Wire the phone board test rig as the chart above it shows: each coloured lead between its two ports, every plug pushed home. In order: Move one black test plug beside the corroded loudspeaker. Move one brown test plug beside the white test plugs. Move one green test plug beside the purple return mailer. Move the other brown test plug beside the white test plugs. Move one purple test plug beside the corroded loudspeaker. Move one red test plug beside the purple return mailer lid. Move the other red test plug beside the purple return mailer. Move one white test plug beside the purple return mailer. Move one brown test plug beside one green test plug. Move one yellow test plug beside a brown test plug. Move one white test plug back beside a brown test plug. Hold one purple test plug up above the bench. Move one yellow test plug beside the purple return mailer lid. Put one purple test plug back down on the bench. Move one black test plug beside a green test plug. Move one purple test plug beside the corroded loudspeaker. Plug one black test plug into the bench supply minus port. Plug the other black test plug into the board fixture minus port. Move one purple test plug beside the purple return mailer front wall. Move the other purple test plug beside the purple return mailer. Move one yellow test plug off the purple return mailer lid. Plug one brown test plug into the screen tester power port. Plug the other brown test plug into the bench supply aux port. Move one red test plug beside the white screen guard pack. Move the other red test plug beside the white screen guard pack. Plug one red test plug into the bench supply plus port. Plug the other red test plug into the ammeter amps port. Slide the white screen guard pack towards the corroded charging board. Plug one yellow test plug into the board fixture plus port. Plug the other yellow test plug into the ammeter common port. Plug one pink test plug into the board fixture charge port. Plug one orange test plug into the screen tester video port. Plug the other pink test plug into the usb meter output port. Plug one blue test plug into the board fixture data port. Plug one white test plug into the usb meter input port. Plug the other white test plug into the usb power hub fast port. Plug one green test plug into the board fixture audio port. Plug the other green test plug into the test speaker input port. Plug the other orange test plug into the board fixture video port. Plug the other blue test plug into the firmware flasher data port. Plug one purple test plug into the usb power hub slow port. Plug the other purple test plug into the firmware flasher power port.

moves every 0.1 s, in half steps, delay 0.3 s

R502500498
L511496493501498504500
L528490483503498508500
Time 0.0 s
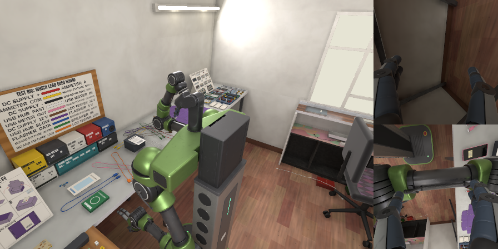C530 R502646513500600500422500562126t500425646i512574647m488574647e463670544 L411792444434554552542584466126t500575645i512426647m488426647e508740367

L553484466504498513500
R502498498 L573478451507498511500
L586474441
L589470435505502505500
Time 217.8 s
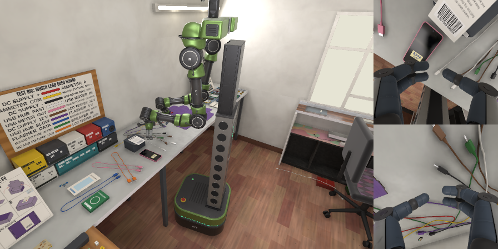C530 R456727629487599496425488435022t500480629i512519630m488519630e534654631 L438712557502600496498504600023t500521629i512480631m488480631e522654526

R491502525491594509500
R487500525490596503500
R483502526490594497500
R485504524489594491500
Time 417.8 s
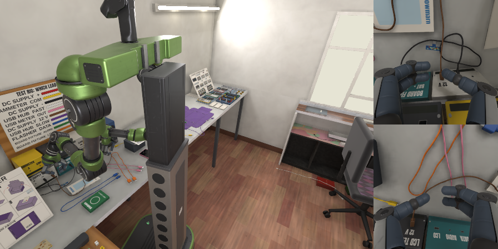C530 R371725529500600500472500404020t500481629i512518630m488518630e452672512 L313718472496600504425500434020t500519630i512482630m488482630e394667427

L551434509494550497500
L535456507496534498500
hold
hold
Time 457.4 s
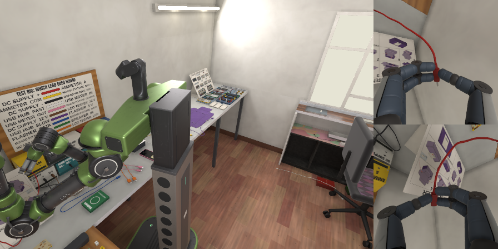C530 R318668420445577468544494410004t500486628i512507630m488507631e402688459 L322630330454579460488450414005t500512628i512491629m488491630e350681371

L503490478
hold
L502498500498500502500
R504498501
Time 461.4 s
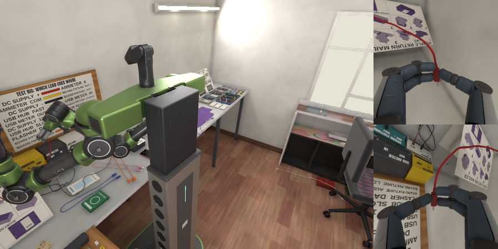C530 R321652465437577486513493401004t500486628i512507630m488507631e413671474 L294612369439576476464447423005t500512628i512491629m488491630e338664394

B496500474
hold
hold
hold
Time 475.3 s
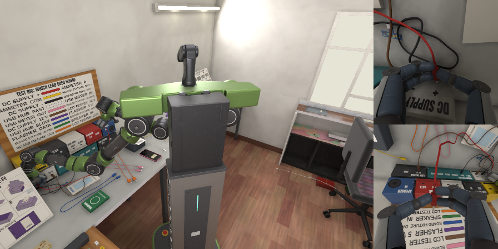C530 R369673528453588512467495406004t500486628i512507630m488507631e470653493 L289734458504598520433518428003t500510627i512490630m488490632e384688457

hold
hold
L500492498
hold
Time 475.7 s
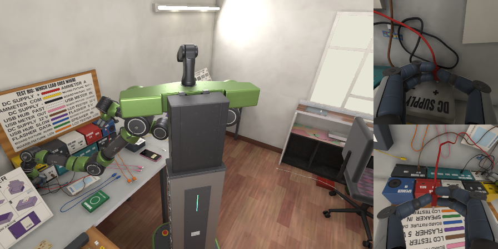C530 R369673528453588512467495406004t500486628i512507630m488507631e470653493 L289733458504598520433518428003t500510627i512490630m488490632e384688457

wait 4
L500490498
L496490499
L494490503
L489490505
L487490506
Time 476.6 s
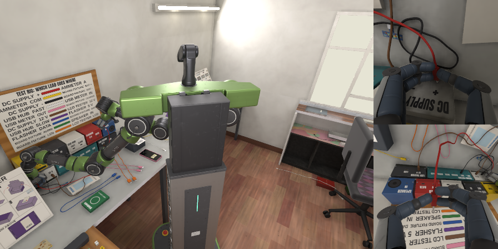C530 R369673528453588512467495406004t500486628i512507630m488507631e470653493 L289733458504598520433518428003t500510627i512490630m488490632e384688457

L483488510
L478488511
L476488513
L472488515
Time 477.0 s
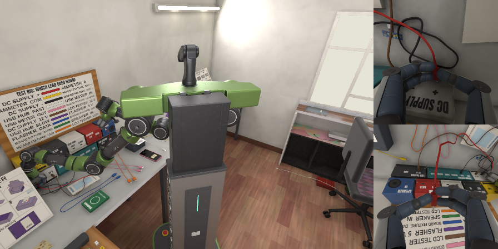C530 R369672528453588512467495406004t500486628i512507630m488507631e470653493 L288733458505598520433518428003t500510627i512490630m488490632e384687457

hold
hold
hold
L474486515
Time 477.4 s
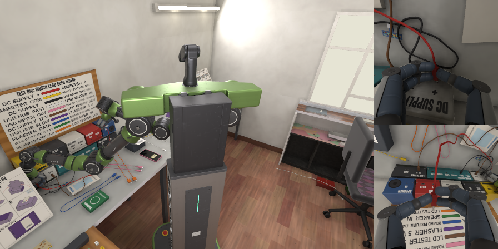C530 R370672527453588512467495406004t500486628i512507630m488507631e470653493 L288734458506598520433518428003t500509627i512489630m488489632e383686458

L474484517
hold
L474486517
L500502502500500500500
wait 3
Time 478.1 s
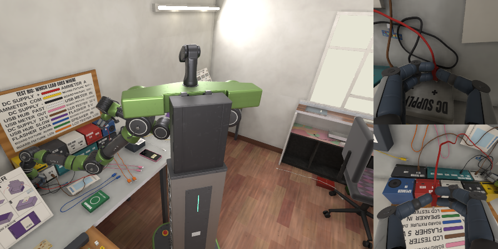C530 R369672527453588512467495406004t500486628i512507630m488507631e470652493 L288734458506598520433518428003t500509627i512489630m488489632e382685458

L497500506
hold
hold
L497496506502500502500
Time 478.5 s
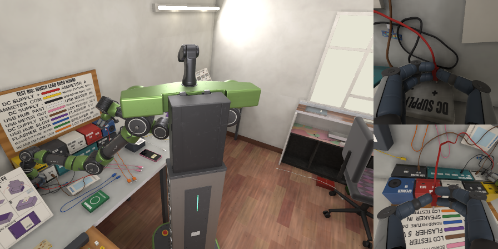C530 R369672528453588512467495406004t500486628i512507630m488507631e469653493 L288734458506598519433518428003t500509626i512489630m488489632e383686458

L498492504503498504500
L502490500
L504490497
L506492497
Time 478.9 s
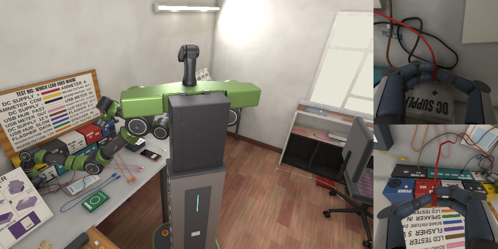C530 R369672528453588512467495406004t500486628i512507630m488507631e470653493 L288734458506598519433518428003t500509626i512490630m488489632e383686458

L504492497
L502492498500500502500
L500492500
hold
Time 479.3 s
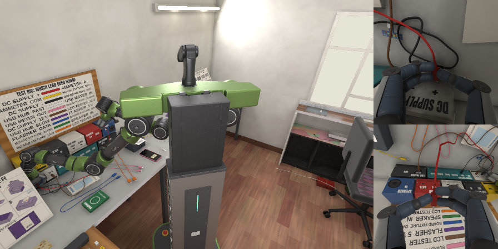C530 R369673528453588512467495406004t500486628i512507630m488507631e470653493 L288733458504598521433518428003t500510627i512490629m488490632e384687457

hold
hold
hold
hold
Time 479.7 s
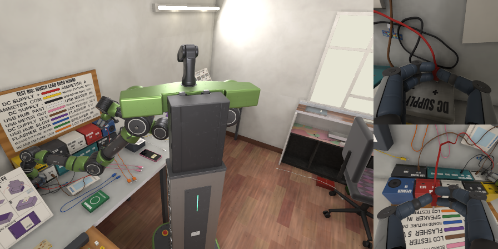C530 R369673528453588512467495406004t500486628i512507630m488507631e470653493 L288733458504598520433518428003t500510627i512490629m488490632e384687457

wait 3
L500494500
L496494501
L491494505
L489492507
L485492510
L480492512
L476490513
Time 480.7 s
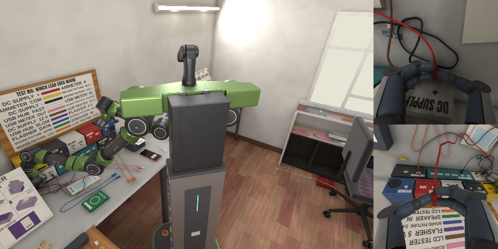C530 R369672528453588512467495406004t500486628i512507630m488507631e470653493 L288733458505598520433518428003t500510627i512490630m488490632e384687457

L474490515
L471490519
hold
L471488519
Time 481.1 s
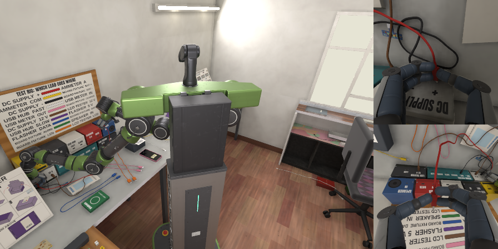C530 R369672527453588512467495406004t500486628i512507630m488507631e470653493 L288734458505598520433518428003t500510627i512490630m488489632e383686458

hold
hold
hold
L471486519
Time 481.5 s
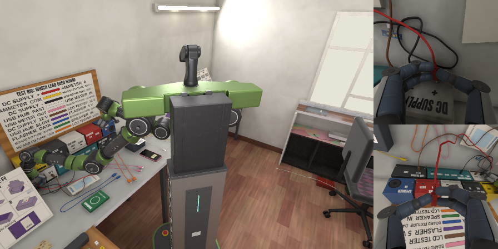C530 R370672527453588512467495406004t500486628i512507630m488507631e470652493 L288734458505598520433518428003t500509627i512489630m488489632e382685458

L498502504500500500500
hold
hold
hold
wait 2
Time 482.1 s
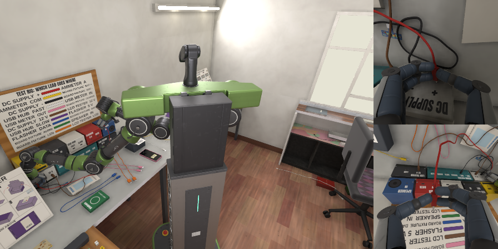C530 R369672527453588512467495406004t500486628i512507630m488507631e469652493 L288734458505598520433518428003t500509626i512489630m488489632e383686458

L495502507505498505500
L495504507509498509500
L495504505512496514500
L497504506512496514500
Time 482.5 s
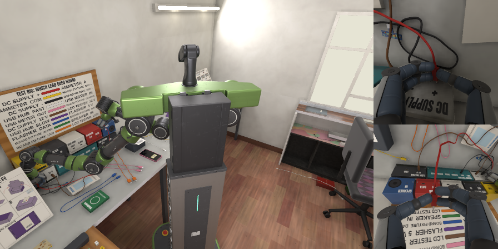C530 R369672528453588512467495406004t500486628i512507630m488507631e470653493 L288734458506598519433518428003t500509626i512489630m488489632e383686458

L495504505511498511500
hold
hold
hold
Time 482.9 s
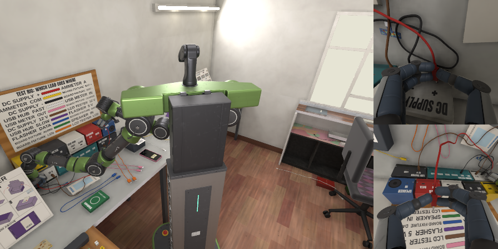C530 R369672528453588512467495406004t500486628i512507630m488507631e470653493 L288734458500597524433518428003t500509626i512490629m488489632e385689457

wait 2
L493504507
L489504511
L486502512
L482502514
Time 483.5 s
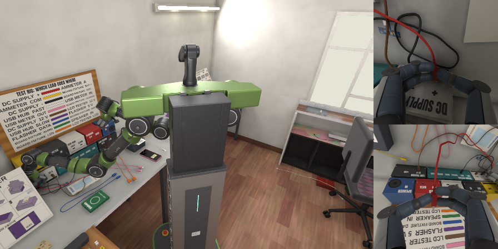C530 R369672528453588512467495406004t500486628i512507630m488507631e470653493 L288734458498596527433518428003t500509626i512490629m488489632e387690456

L478502515
L475502519
L473502521
L469500522
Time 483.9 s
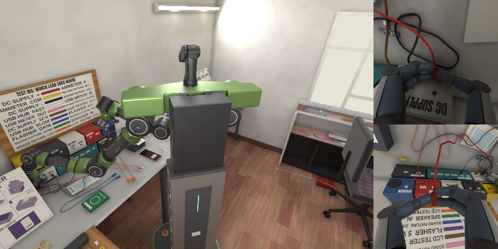C530 R370672527453588512467495406004t500486628i512507630m488507631e470653493 L288734458498596526433518428003t500509626i512489628m488489632e386689456

L469500522
Rt500505498i500495498m500494497 L496504503500500500500
hold
Ri500495497
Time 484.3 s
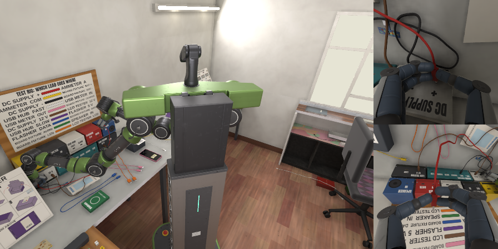C530 R370672527453587512467495406004t500486628i512507630m488507631e470652493 L288734458499596526433519428003t500509625i512488628m488489632e385688456

hold
L495504507
Rt500505498m500495497
Rt500504498i500496498
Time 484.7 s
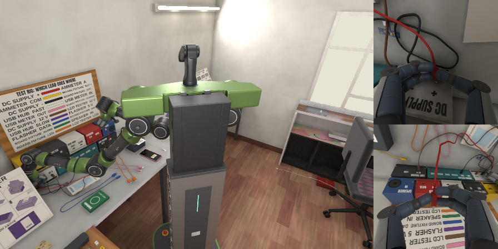C530 R369672528453588512467495406004t500486628i512507631m488507631e469652493 L288734458499597526433518428003t500509625i512489628m488489632e386689456

hold
hold
hold
L495506507503498504500
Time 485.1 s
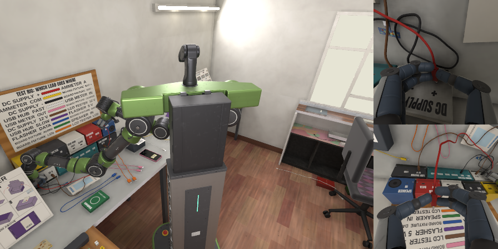C530 R369672528453588512467495406004t500485628i512507631m488507631e470653493 L288734458499597526433518428003t500509626i512489628m488489632e386689456

L499506506
L502506502
L504506501
hold
L502506502502500500500
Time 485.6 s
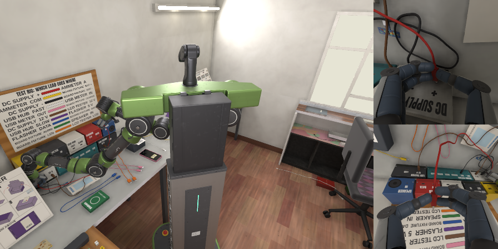C530 R369672528453588512467495406005t500485628i512507631m488507631e470653493 L288734458498596526433518428003t500509626i512489628m488489632e387690456

L499506504
hold
hold
hold
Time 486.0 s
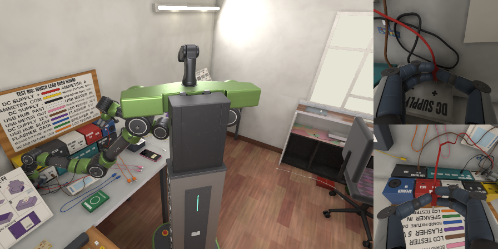C530 R369672528453588512467495406005t500485628i512507631m488507631e470653493 L288734458497596527433518428003t500509626i512490628m488489632e387690456

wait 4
L498504504
L498502504
L495502505
L491502509
L487502510
L482502514
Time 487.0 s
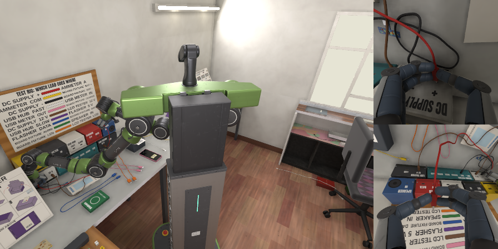C530 R369672528453588512467495406005t500485628i512507631m488507631e470653493 L288734458498596527433518428003t500509626i512490628m488489632e387690456

L480502516
L475500519
L471500520
L469500522
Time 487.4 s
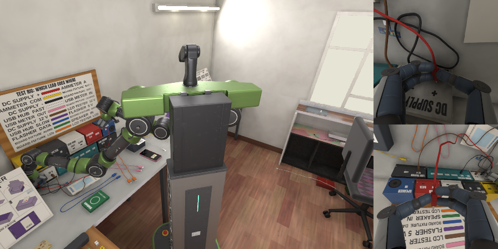C530 R370672527453588512467495406005t500485628i512507631m488507631e470653493 L288734458498596527433519428003t500509626i512489628m488489632e386689456

L469500522
L498504504500500500500 B500500500
hold
hold
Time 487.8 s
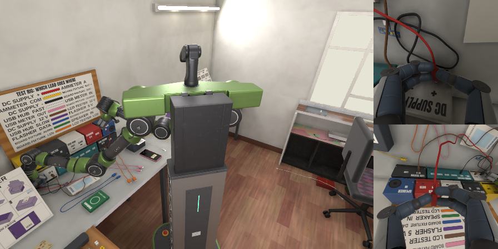C530 R370672527453588512467495406005t500485628i512507631m488507631e470652493 L288734458499596527433519428003t500509625i512489628m488489632e385688456

hold
L495504505
hold
hold
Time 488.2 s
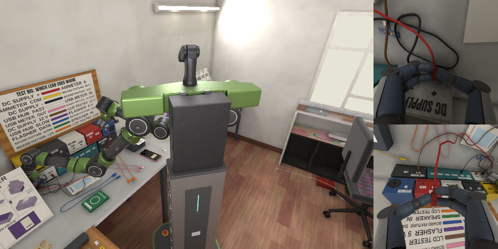C530 R369672528453588512467495406005t500485628i512507631m488507631e469652493 L288734458499597526433519428003t500509626i512489628m488489632e386689456

hold
hold
hold
L498504504502500502500
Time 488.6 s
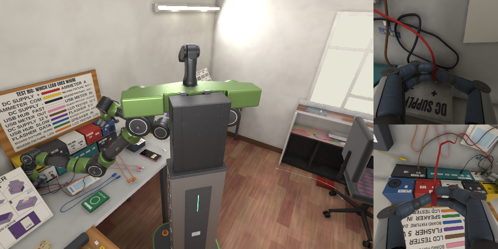C530 R369672528453588512467495406005t500485628i512507631m488507631e470653493 L288734458499597526433519428003t500509626i512489628m488489632e386689456

L498502504503498504500
L502502502
L504502499
hold
L504502499
L502502500
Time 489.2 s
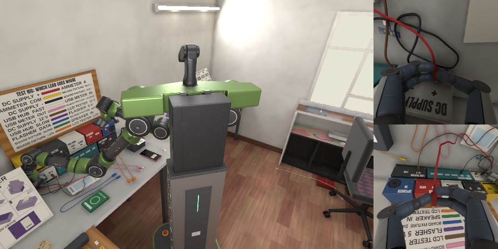C530 R369672528453588512467495406005t500485628i512507631m488507631e470653493 L288734458498596527433519428003t500509626i512489628m488489632e387690456

L500502502
hold
hold
hold
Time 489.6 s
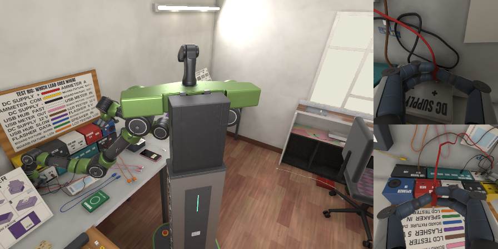C530 R369672528453588512467495406005t500485628i512507631m488507631e470653493 L288734458497596527433518428003t500509626i512490628m488489632e387690456

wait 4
L500500500
hold
L496498503
L491498505
L487498508
L485498510
L480498514
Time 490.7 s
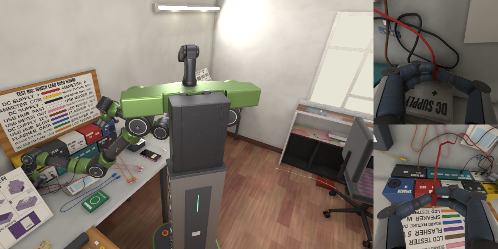C530 R369672528453588512467495406005t500485628i512507631m488507631e470653493 L288734458498596527433519428003t500509626i512490628m488489632e387690456

L476498515
L471498519
L469496520
L469496520
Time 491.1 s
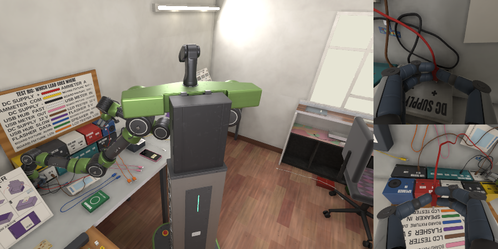C530 R370672527453588512467495406005t500485628i512507631m488507631e470653493 L288734458498596527433519428003t500509626i512490628m488489632e386689456

L469496520501500504500
hold
hold
L496504503500500500500 B500500500
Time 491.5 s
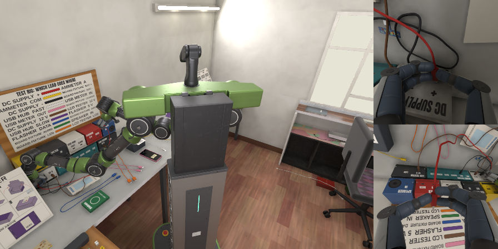C530 R370672527453588512467495406005t500485628i512507631m488507631e470652493 L288734458499596527433519428003t500509626i512489628m488488632e385688456

hold
hold
hold
hold
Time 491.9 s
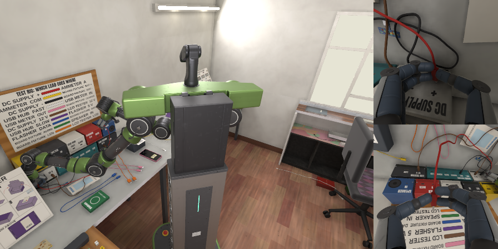C530 R370672527453588512467495406005t500485628i512507631m488507631e470652493 L288734458499596526433519428003t500509626i512489628m488488632e385688456

hold
hold
hold
hold
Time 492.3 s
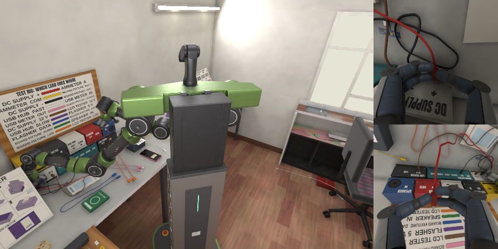C530 R369672527453588512467495406005t500485628i512507631m488507631e470653493 L288734458499597526433519428003t500509626i512489628m488488632e386689456

hold
L500504502t500491495i500512497m500514492
L502504498t500492496i500511497
L506506497t500493496i500510497m500513493
L509506493t500493496i500509497m500512493
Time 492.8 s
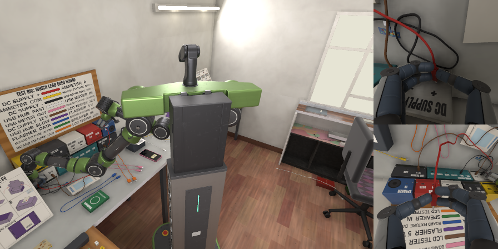C530 R369672527453588512467495406005t500485628i512507631m488507631e470653493 L288734458499597526433519428003t500509626i512489628m488488632e386689456

L513506492497500496500t500493497
L515506490493502491500t500494497i500508498m500511494
L518504488491502489500
L520506488491502489500
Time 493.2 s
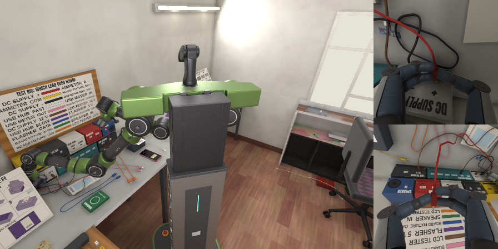C530 R369673528453588512467495406005t500485628i512507631m488507631e470653493 L288734458499597526433519428003t500509626i512490629m488489632e386689456

L518506488493502491500
hold
L515506490499500496500m500510494
hold
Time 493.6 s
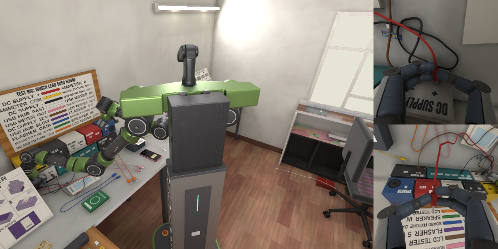C530 R369673528453588512467495406005t500485628i512507631m488507631e470653493 L289734458504598522433518428003t500510627i512491630m488489632e385688457

hold
hold
R509508509502498500500 L524494501
R513520524504494499500 L537482513
R519536543506490499500 L554468533500498500500
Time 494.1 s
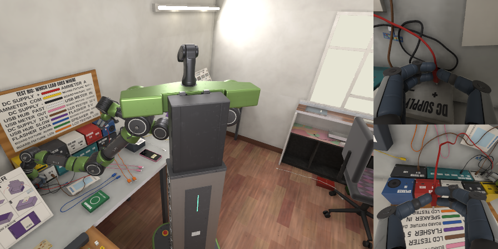C530 R369673528453588512467495406005t500485628i512507631m488507631e470653493 L289734457505598520433519428003t500510627i512491630m488489632e384687457

R521546555506486499500 L564456553498498504500
R519546557506488499500 L588462568495494505500
R516538546504490501500 L611468579491490507500
R511522526 L630476583489486509500
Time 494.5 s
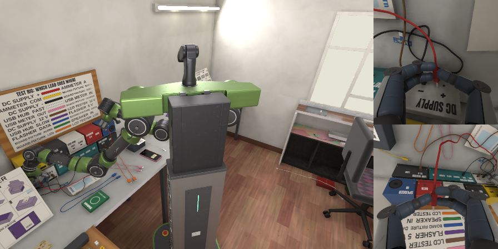C530 R370676531454588512470497405005t500485628i512507631m488507631e471656494 L295731459505598520434519427003t500510627i512491630m488490632e388690457

R507510511502496500500 L638480584487484510500
L637484580486484512500
L627486575487484510500
L603488562489488507500
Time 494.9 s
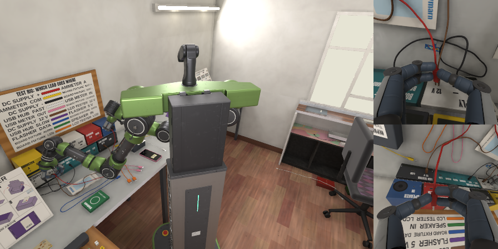C530 R372682539453588511475499403005t500485628i512507631m488507631e475661498 L312726473499599515437511423003t500510627i512491630m488490632e400699463

L577492546491490505500
L545496526
L523498511
hold
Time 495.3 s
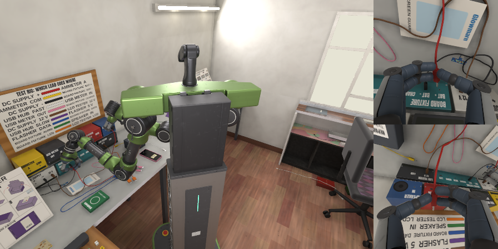C530 R373683539453588511476500403005t500485628i512507631m488507631e475661499 L331723484492599508443502418003t500510627i512491630m488490632e417707467

hold
hold
R504498499
hold
hold
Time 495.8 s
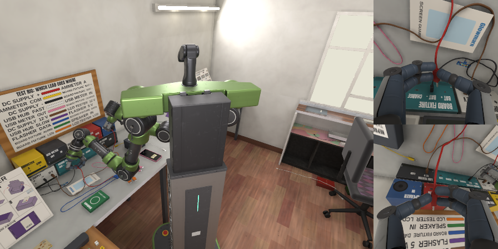C530 R372683539453588511476500403005t500485628i512507631m488507631e475661498 L335723486491599506445500417003t500510627i512491630m488490632e420708468

Re500490500 Le502490500
Re502486500 Le504484499
Re504480499 L502500500e508476497
R504500499e504478499 Le511472495
Re506474499 Le513468496
Re506470499 Le513464494
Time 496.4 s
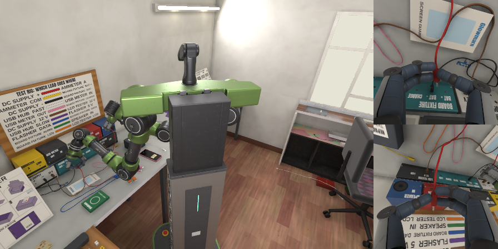C530 R372683539453588511476500403005t500485628i512507631m488507631e475661498 L335723486492599506445500417003t500510627i512491630m488490632e420707468

R502500498e506466499 Le515460494
Re506464499 Le515456494
Re506460499 Le515454494
Re506458499 Le513452494
